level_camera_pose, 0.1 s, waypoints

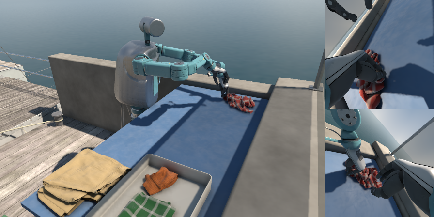R 382 574 1481, 17 98 0, 97 -17 15, 32, tips 15 23 124, 22 70 125, 4 70 125. L 431 714 1581, 0 100 0, -34 0 94, 0, tips 14 -46 123, 22 -47 124, 4 -45 124. Base. Camera 752, -1 46 89, 100 3 0
R595644620517598500597483515032t500500500i500500500m500500500 L608679645500600500466500594000t500500500i500500500m500500500 B500500500

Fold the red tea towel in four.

R595643620517598500597483515032t501500500 L608679645500600500467500594000t507469482i496522488m502510494
